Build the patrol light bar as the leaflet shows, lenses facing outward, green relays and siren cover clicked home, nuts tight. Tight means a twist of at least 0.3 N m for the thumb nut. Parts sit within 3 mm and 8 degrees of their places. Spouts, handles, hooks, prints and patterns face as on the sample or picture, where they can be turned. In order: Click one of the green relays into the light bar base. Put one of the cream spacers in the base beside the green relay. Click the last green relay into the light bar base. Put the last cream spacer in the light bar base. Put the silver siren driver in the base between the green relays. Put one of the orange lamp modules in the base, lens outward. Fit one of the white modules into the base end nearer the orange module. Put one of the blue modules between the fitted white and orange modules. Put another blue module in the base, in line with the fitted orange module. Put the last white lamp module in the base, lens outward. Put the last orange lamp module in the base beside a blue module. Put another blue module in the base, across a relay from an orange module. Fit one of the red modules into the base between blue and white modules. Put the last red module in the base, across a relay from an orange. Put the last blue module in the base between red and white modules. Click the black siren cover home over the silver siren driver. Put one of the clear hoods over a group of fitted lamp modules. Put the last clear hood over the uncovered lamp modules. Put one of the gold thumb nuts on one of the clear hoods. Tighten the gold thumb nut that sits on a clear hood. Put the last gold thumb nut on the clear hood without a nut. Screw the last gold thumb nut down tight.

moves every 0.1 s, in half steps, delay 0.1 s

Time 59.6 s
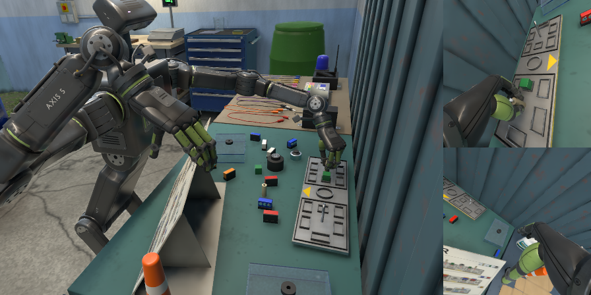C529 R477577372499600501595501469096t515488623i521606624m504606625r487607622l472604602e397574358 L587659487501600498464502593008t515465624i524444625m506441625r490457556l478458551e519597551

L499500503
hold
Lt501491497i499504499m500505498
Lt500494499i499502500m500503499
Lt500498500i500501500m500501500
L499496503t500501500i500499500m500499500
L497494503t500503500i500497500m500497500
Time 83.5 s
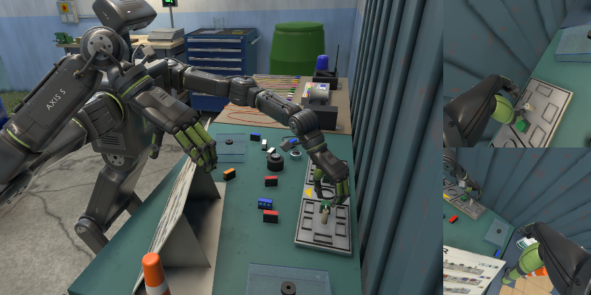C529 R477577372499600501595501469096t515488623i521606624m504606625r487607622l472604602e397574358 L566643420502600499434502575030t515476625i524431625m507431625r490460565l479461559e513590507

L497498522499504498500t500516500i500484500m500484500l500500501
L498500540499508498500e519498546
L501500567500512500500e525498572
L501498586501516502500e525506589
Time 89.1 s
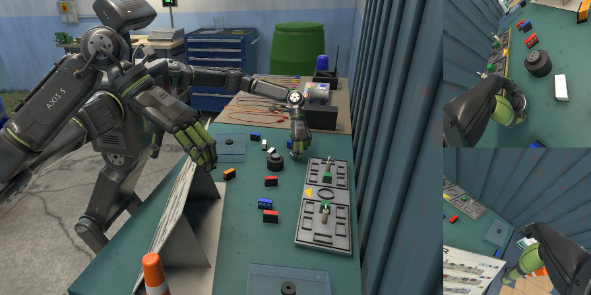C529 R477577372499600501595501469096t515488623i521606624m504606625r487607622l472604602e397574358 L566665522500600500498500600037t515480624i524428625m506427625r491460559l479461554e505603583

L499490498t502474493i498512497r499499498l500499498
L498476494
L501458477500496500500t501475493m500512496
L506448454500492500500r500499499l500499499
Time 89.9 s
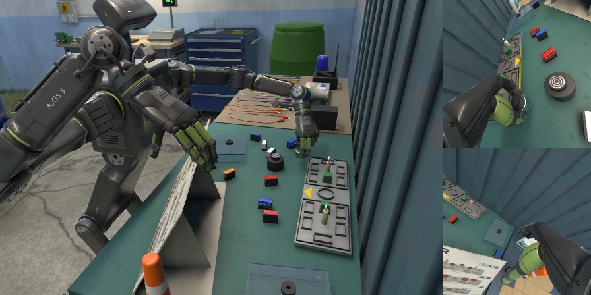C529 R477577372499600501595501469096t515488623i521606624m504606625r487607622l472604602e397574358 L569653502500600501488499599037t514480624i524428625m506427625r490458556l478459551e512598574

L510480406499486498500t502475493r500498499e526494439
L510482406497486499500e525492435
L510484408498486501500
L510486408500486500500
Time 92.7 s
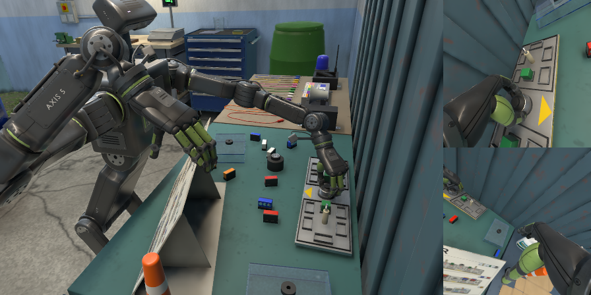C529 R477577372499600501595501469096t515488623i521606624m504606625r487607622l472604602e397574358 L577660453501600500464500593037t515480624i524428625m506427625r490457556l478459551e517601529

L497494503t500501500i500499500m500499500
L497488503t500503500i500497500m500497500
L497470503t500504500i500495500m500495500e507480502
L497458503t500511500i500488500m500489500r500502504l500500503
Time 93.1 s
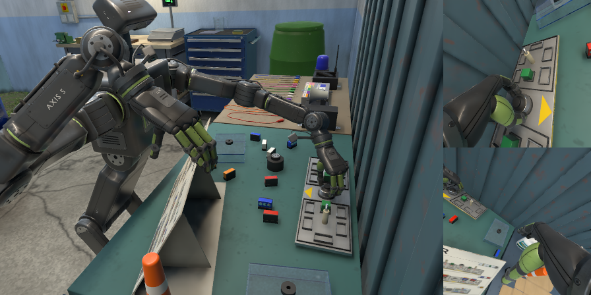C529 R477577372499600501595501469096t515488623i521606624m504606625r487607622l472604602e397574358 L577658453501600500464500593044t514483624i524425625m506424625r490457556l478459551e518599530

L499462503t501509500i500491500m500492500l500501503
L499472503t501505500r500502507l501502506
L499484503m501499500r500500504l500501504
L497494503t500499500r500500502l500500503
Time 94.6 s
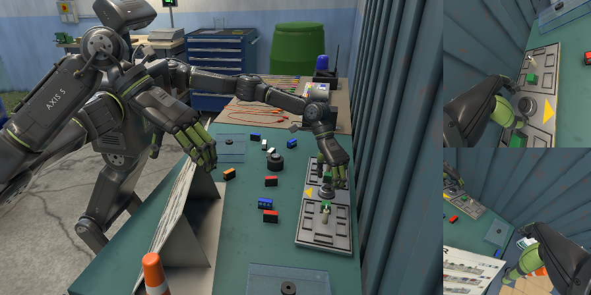C529 R477577372499600501595501469096t515488623i521606624m504606625r487607622l472604602e397574358 L577652453501600500465500594059t515491624i524416625m507416625r490460566l479460560e519596534

L444494535500528500500
L426494545500536500500
L415492551500540500500e495504575
L412492552498542501500e492502572
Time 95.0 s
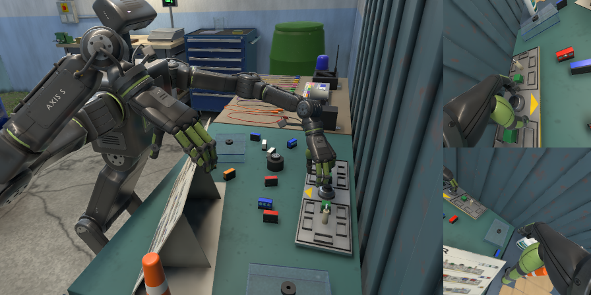C529 R477577372499600501595501469096t515488623i521606624m504606625r487607622l472604602e397574358 L563651461501600500487500599059t515491624i524416625m507416625r490460566l479460560e519597549

L410494552499544503500e489502564
L410494552501546502500e487506557
L410492552501546502500e485506551
L410492552501544502500e484502549
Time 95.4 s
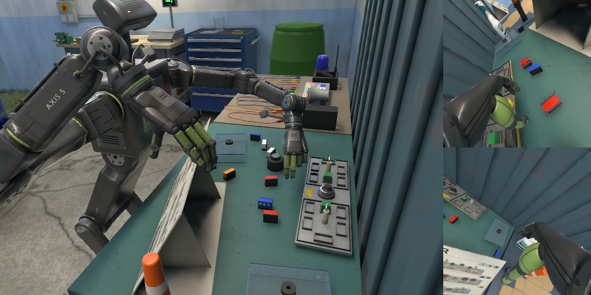C529 R477577372499600501595501469096t515488623i521606624m504606625r487607622l472604602e397574358 L544650472501600500521500598059t515491624i524416625m507416625r490460566l479460560e516598564

L410494554501544502500
L410494554501544502500
L410492552501546502500
L412494552501546502500
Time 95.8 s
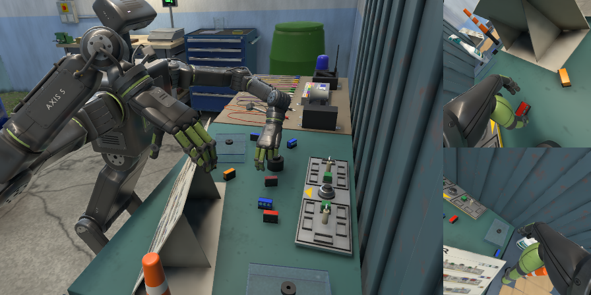C529 R477577372499600501595501469096t515488623i521606624m504606625r487607622l472604602e397574358 L524648484500600500551500586059t515491624i524416625m507416625r490460566l479460560e512599574

L412494552500544500500e485494532
L410494552500544500500e485494530
L410494552501544502500e485496526
L412496552501544502500e487498523
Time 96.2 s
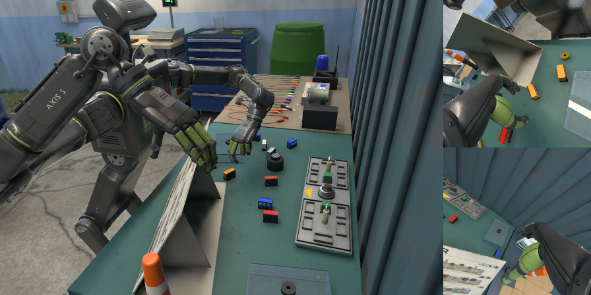C529 R477577372499600501595501469096t515488623i521606624m504606625r487607622l472604602e397574358 L505647495501600499577500563059t515491624i524416625m507416625r490460566l479460560e508598581

L412500552501544502500e487500519
L414506551503542501500
L424512546502538499500
L440520536500530500500
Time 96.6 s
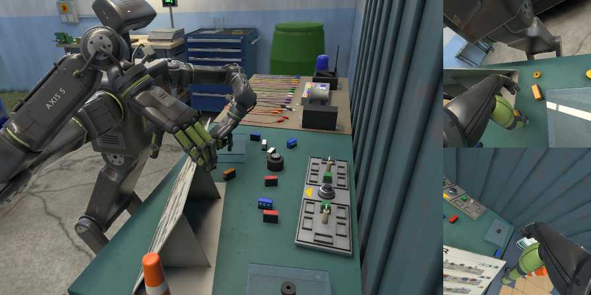C529 R477577372499600501595501469096t515488623i521606624m504606625r487607622l472604602e397574358 L486648506500600500593500535059t515491624i524416625m507416625r490460566l479460560e505598585

L461524523501520502500
L481522512501510502500
L493512504
hold
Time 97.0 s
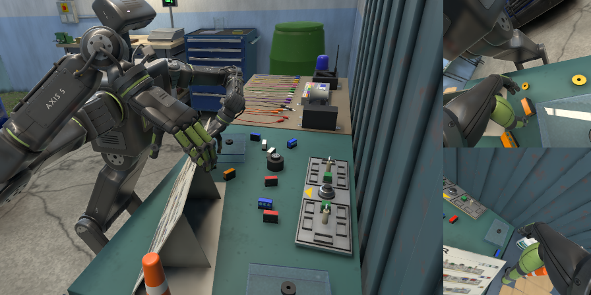C529 R477577372499600501595501469096t515488623i521606624m504606625r487607622l472604602e397574358 L479653510500600500597500523059t515491624i524416625m507416625r490460566l479460560e504601586

hold
hold
L499508503
L499518503
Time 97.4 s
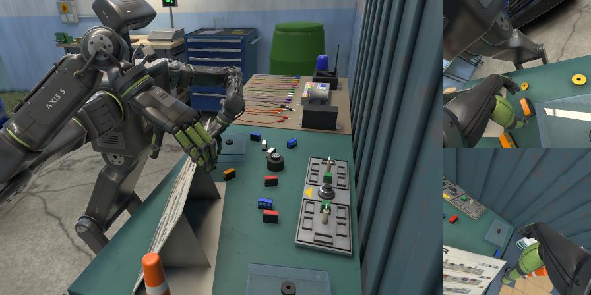C529 R477577372499600501595501469096t515488623i521606624m504606625r487607622l472604602e397574358 L479654510500600500597500523059t515491624i524416625m507416625r490460566l479460560e504601586

L498528501
L500534500
L501532502
L499526503
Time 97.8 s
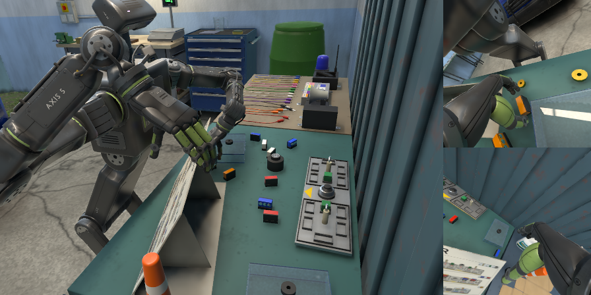C529 R477577372499600501595501469096t515488623i521606624m504606625r487607622l472604602e397574358 L479661510500600500597500523059t515491624i524416625m507416625r490460566l479460560e503604585

L498518501
L498512501
L499504503
L499500503
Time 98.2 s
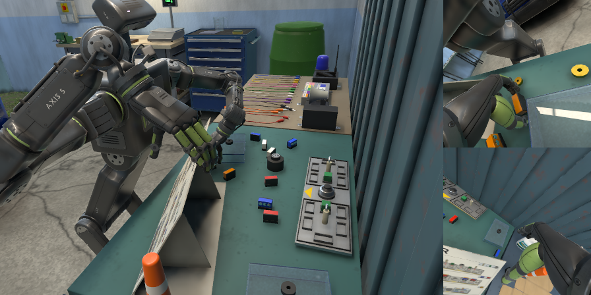C529 R477577372499600501595501469096t515488623i521606624m504606625r487607622l472604602e397574358 L479664509500600500597500523059t515491624i524416625m507416625r490460566l479460560e502606585

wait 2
Lt500488500i500512500m500512500
hold
Lt500489500i500511500m500511500
Lt500496499i500501499m500501499r500500499
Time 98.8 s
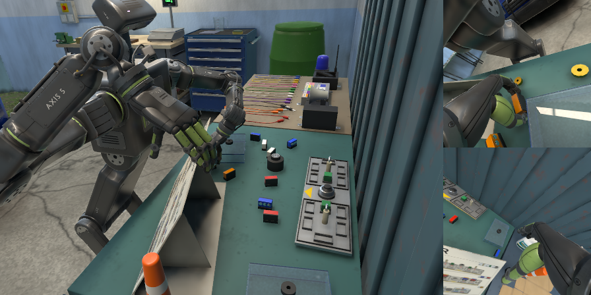C529 R477577372499600501595501469096t515488623i521606624m504606625r487607622l472604602e397574358 L479664509500600500597500523041t515482625i524425625m507426626r490460566l479460560e502606585

Lt501488498i499504499m499504498r500500497l500500498
Lt502480495i499507498m499508497
Lt501480495i499509498r500500497l501500497
Lt501480495i499512498m500511497r500500497
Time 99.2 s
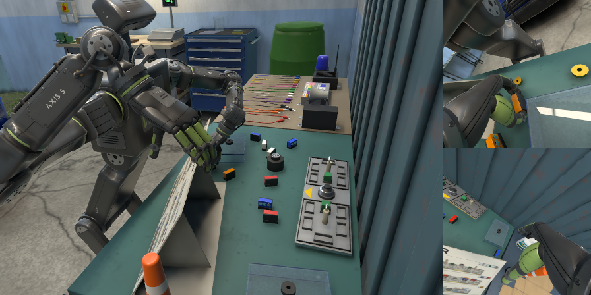C529 R477577372499600501595501469096t515488623i521606624m504606625r487607622l472604602e397574358 L479664509500600500597500523039t516480624i524425625m506425625r490460564l479460558e502606585

Lm500512497r500500497l501500498
Lr500500497l500500498
Lm500511497r500500497l500500498
Lt501489498i500505499m500505498r500500499l500500499
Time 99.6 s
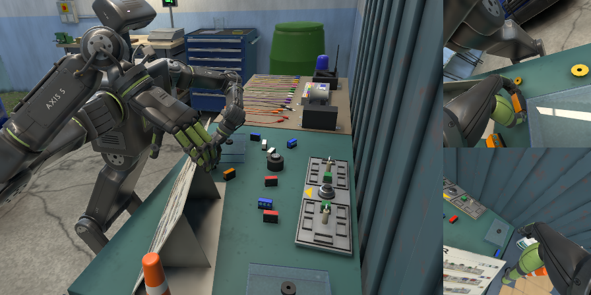C529 R477577372499600501595501469096t515488623i521606624m504606625r487607622l472604602e397574358 L479664509500600500597500523039t515481624i524426625m507426625r491460559l479460554e502606585

Lt500499500i500499500m500499500r500500502l500500501
Lt500502500i500497500m500497500r500500502
Lt500503500i500497500m500497500
Lt500502500
hold
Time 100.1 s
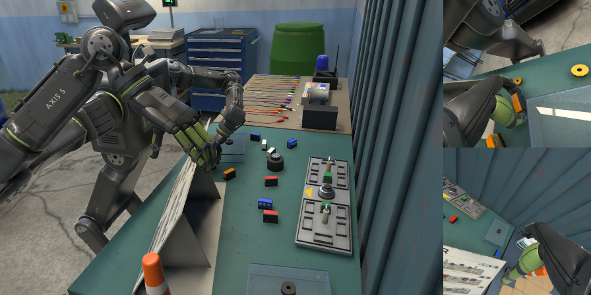C529 R477577372499600501595501469096t515488623i521606624m504606625r487607622l472604602e397574358 L479664509500600500597500523045t515483624i524423625m507423625r491460561l479460556e502606585

L499498503497500499500t500501500r500500502l500500502
L499498504491500497500m500499500r499499503l500501502
L497500505484500495500r499499504l500501502
L498500507479500494500r500500502l500500502
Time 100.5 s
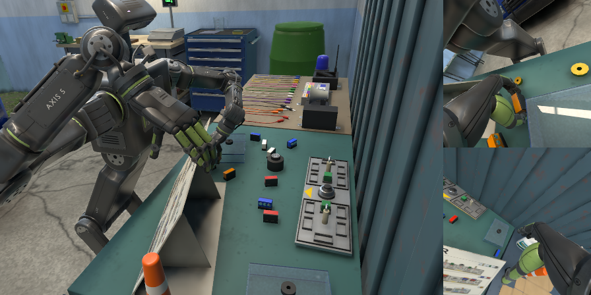C529 R477577372499600501595501469096t515488623i521606624m504606625r487607622l472604602e397574358 L479664510502600494597500523046t515484624i524423625m507422625r490460564l479461558e500605588

L498498507479500494500r500500502
L497498505484500497500i500499500
L499500503491500499500
hold
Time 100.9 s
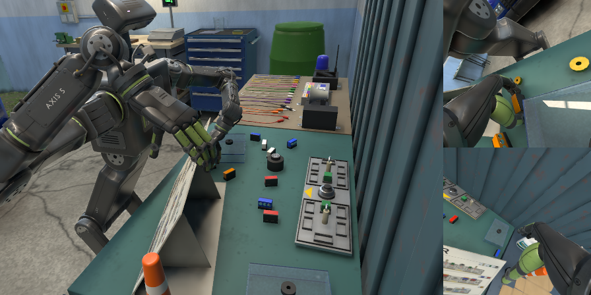C529 R477577372499600501595501469096t515488623i521606624m504606625r487607622l472604602e397574358 L479664510505598482597500523047t515484624i524422625m507422625r490460566l478461559e496604594

hold
L498498501
hold
Lt500495500i500505500m500505500
L496498501497500499500
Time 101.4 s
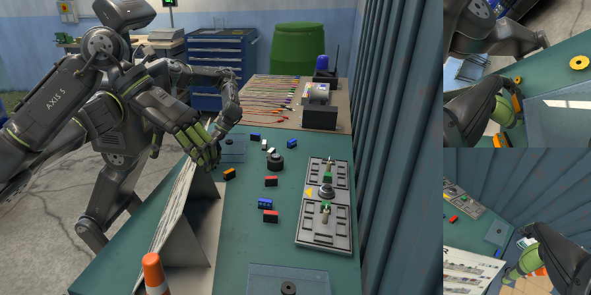C529 R477577372499600501595501469096t515488623i521606624m504606625r487607622l472604602e397574358 L479664510505598482597500523045t515483624i524423625m507423625r490460566l478461559e496604594

hold
Li500501500m500501500
Lt501489499i499504500m500504499r500500498l501500499
Lt501481496i499508499m499508498r500500497l501500497
Lt502479495i499510498m499510497
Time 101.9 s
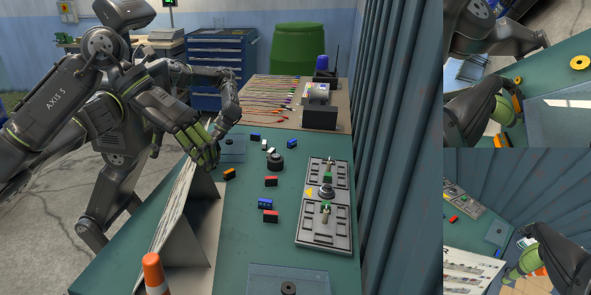C529 R477577372499600501595501469096t515488623i521606624m504606625r487607622l472604602e397574358 L479664510505598481597500523040t515480624i524425625m507425625r490460564l479461558e496603594

L500490500t501478495i499512498m499512497r500500497
L504472499500498500500r500500497l500500498
L520456489500494500500l500500498e513478496
L543448478500486500500r500500497l500499498
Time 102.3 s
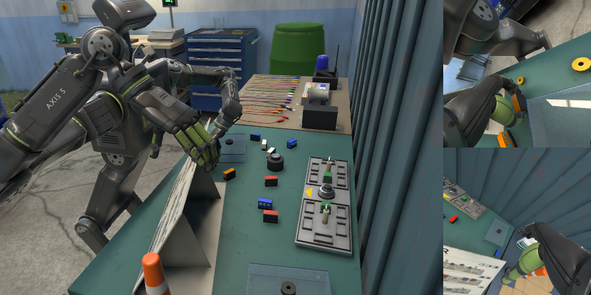C529 R477577372499600501595501469096t515488623i521606624m504606625r487607622l472604602e397574358 L481659508505598481597500525039t515480624i524426625m506426625r490460561l479460555e497601594

L564454465500478500500
L580470455501474502500r500499497l500499498
L587484451500472500500
L590492452500470500500
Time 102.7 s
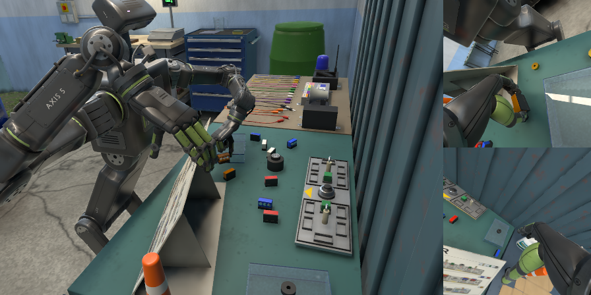C529 R477577372499600501595501469096t515488623i521606624m504606625r487607622l472604602e397574358 L498652499508598483590500543039t515480624i524426625m506426625r490459558l478459553e503600587

L590498452500470500500r500499498l500499498e528502462
L587500451499470498500e527500460
L587500451499470498500e526502456
L588500453499470498500m500511497r499498499
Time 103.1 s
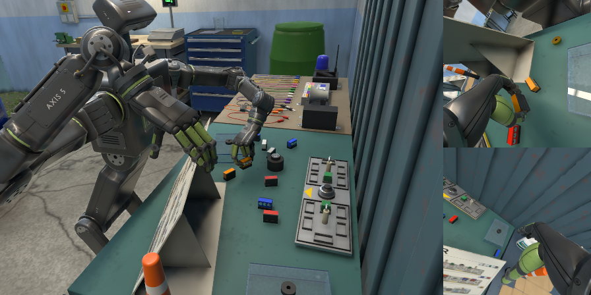C529 R477577372499600501595501469096t515488623i521606624m504606625r487607622l472604602e397574358 L518652488511598486578500563039t515480624i524426625m506426625r490459556l478458551e509601578

L590500452499472498500
L590502452499472498500
L582502455499472498500
L571500460499474498500e518496450
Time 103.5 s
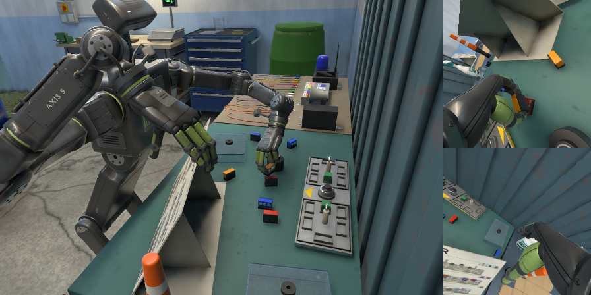C529 R477577372499600501595501469096t515488623i521606624m504606625r487607622l472604602e397574358 L537653477514598489563500578039t515480624i524426625m506426625r490457556l478458551e514602566

L555498469499480498500e514494460
L538498481499488498500e509498470
L520500491499494498500e505500482
L508496498
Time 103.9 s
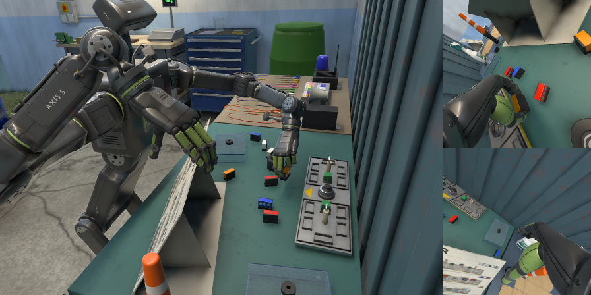C529 R477577372499600501595501469096t515488623i521606624m504606625r487607622l472604602e397574358 L547653471516598490554500584039t515480624i524426625m506426625r490457556l478458551e516601559

hold
hold
B501499500
B506493500
B515481500
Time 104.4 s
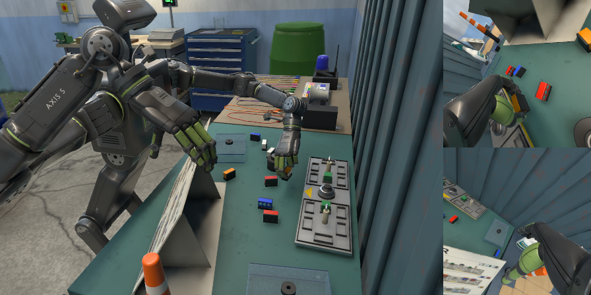C529 R477576372499600501595501469096t515488623i521606624m504606625r487607622l472604602e397574357 L547653471516598490554500584039t515480624i524426625m506426625r490457556l478458551e517601557

B524470500
B529463499
B530461499
B527466499
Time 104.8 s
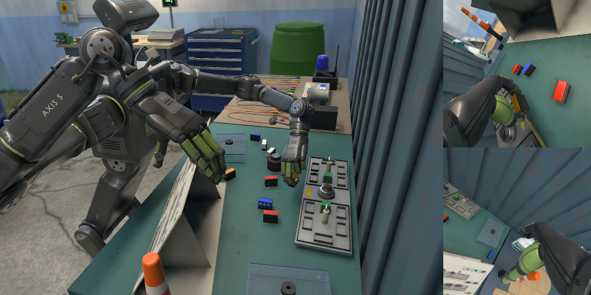C529 R483577355499600501595501469096t515488623i521606624m504606625r487607622l472604602e403574339 L553653454516598490554500584039t515480624i524426625m506426625r490457556l478458551e524601539

L497496509 B520476500
B509489500
hold
hold
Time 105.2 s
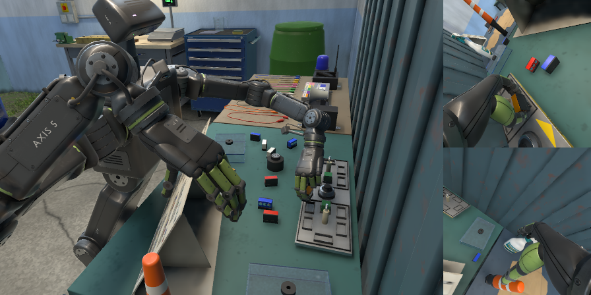C529 R487577343499600501595501469096t515488623i521606624m504606625r487607622l472604602e407573331 L558653443516598491554499584039t515480624i524426625m506426625r490457556l478458551e526601533

hold
hold
hold
hold
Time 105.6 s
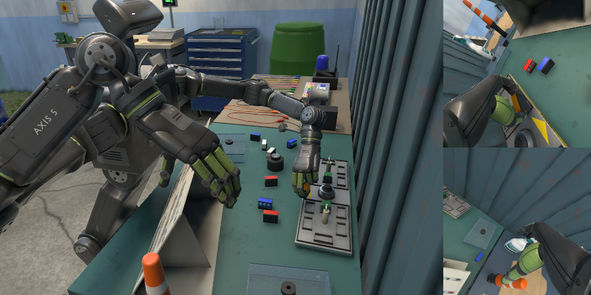C529 R486576345499600500595501469096t515488623i521606624m504606625r487607622l472604602e407574332 L557653445516598490554500584039t515480624i524426625m506426625r490457556l478458551e526601531

hold
hold
hold
L504482499500498500500
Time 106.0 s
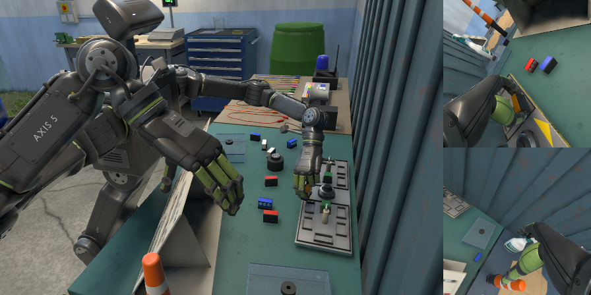C529 R486577345499600501595501469096t515488623i521606624m504606625r487607622l472604602e407574331 L557653444516598490554500584039t515480624i524426625m506426625r490457556l478458551e526601532

L514468491500496500500
L536466476500488500500
L557472462500482500500
R499498503 L572484456498478501500
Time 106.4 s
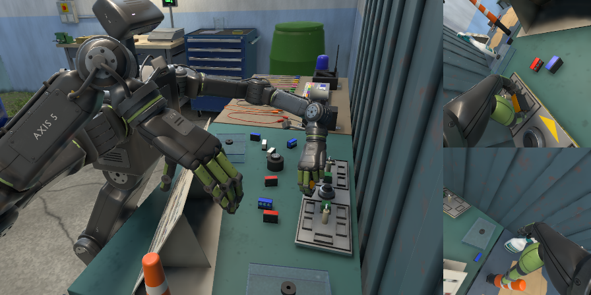C529 R486577345499600501595501469096t515488623i521606624m504606625r487607622l472604602e407574331 L563647440517598491549500587039t515480624i524426625m506426625r490457556l478458551e529598524

L574500455498478501500
L563518461499480498500
L548530472499484498500
L525532488
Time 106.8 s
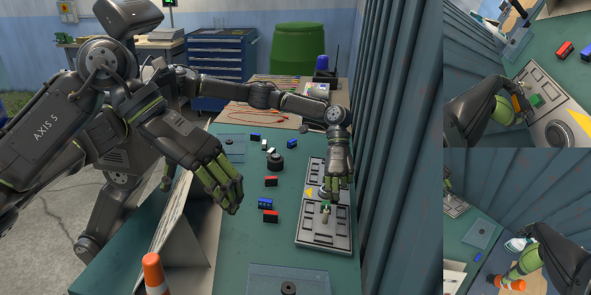C529 R487577344499600501595501469096t515488623i521606624m504606625r487607622l472604602e407574331 L578649431517598494535500594039t515480624i524426625m506426625r490457556l478458551e529598508

L510526497499496498500
L503514501
hold
hold
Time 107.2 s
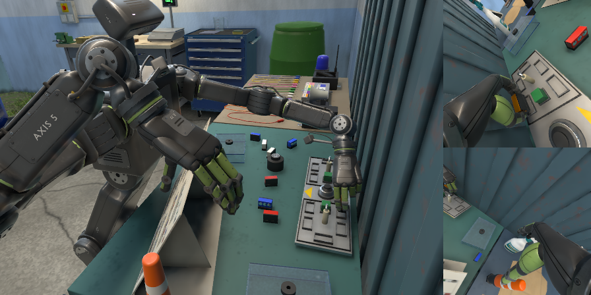C529 R486577345499600501595501469096t515488623i521606624m504606625r487607622l472604602e407574331 L581654429518598494532500595039t515480624i524426625m506426625r490457556l478458551e528600505

hold
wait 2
L497502503
L497506505
L499508504500502500500
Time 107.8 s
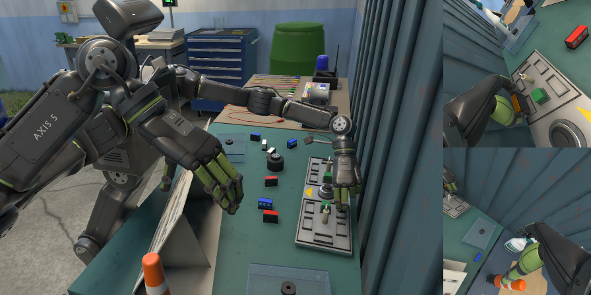C529 R487577344499600501595501469096t515488623i521606624m504606625r487607622l472604602e407574331 L581655429518598494532500595039t515480624i524426625m506426625r490457556l478458551e528600505

L499508503
L496508501
L499508504
L499508504
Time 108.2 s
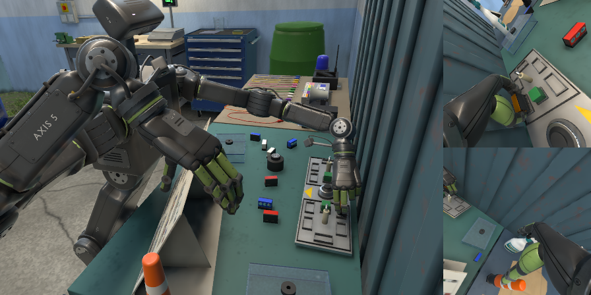C529 R487577344499600501595501469096t515488623i521606624m504606625r487607622l472604602e407574331 L581657429518598494533500594039t515480624i524426625m506426625r490457556l478458551e528601504

L497508503
L496508501
L498508501
L499504503
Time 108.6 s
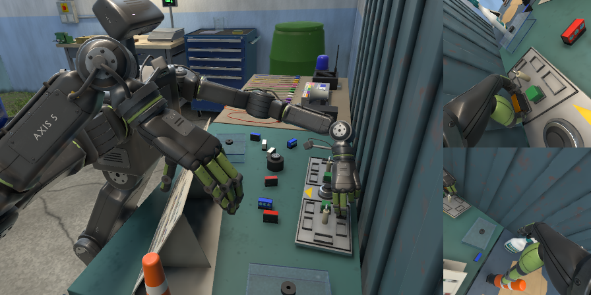C529 R487577345499600501595501469096t515488623i521606624m504606625r487607622l472604602e407574331 L581659429518598494533500594039t515480624i524426625m506426625r490457556l478458551e527602503

hold
L499498503
hold
hold
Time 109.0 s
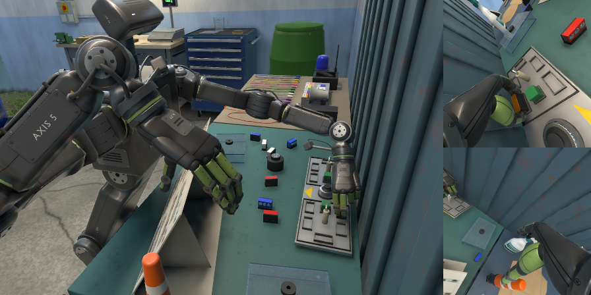C529 R486577344499600501595501469096t515488623i521606624m504606625r487607622l472604602e407574331 L581659429518598494533500594039t515480624i524426625m506426625r490457556l478458551e527602503

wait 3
Lt501488498i499506499m500506499
L499496503t500499500i500501500m500501500
L499492503t500502500i500498500m500498500
L499488503t500504500i500496500m500496500
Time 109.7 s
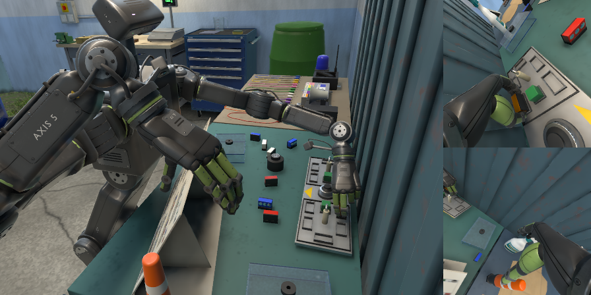C529 R486577344499600501595501469096t515488623i521606624m504606625r487607622l472604602e407574331 L581659429518598494533500594041t515481624i524425626m506425626r490457556l478458551e527602503

L497476503t500509500i500491500m500491500r500501502l500501501
L497466503r500502504l500502504
L497470503t500505500i500496500m500496500r501503505l501503504
L497478503r500501506l501501505
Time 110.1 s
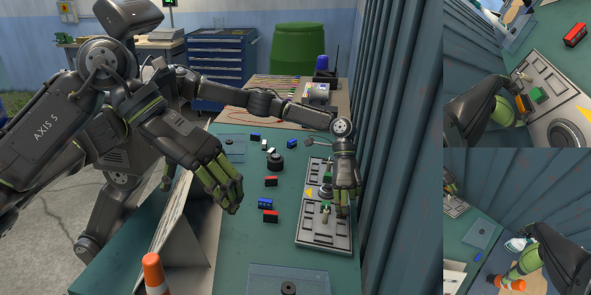C529 R487577345499600501595501469096t515488623i521606624m504606625r487607622l472604602e407574331 L581654429518598494533500594057t515489625i524417626m506417626r490459558l478460553e528600505

hold
L499494503r500500504l500500503
hold
Lr500500502l500500502
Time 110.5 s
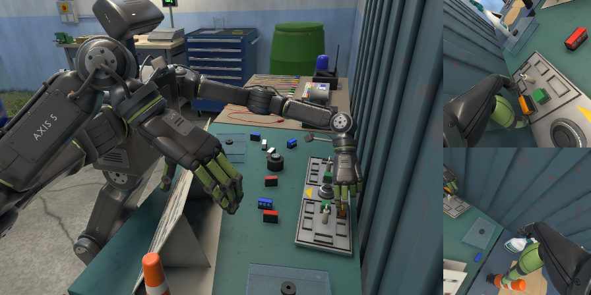C529 R487577344499600501595501469096t515488623i521606624m504606625r487607622l472604602e407574331 L581652429518598494533500594058t515490624i524417626m506417626r490460564l478461558e528599505

L497496505t500501500i500499500m500499500l501500502
L494484515r500500501
L488472529
L479472553501498502500
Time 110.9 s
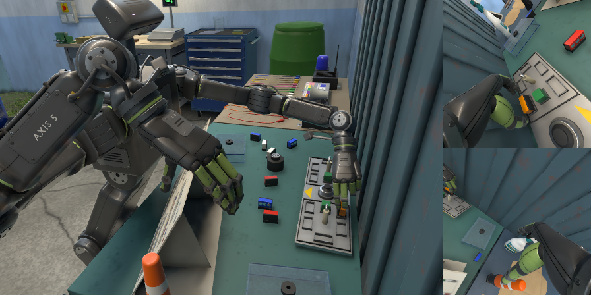C529 R487577344499600501595501469096t515488623i521606624m504606625r487607622l472604602e407574331 L580649432518598494533500594059t515490624i524416626m506416626r490460566l479461560e529599510

L471478579501496504500
L465484593501496504500e492498604
L463490598500496506500e483498602
L463496598500496506500e478500593
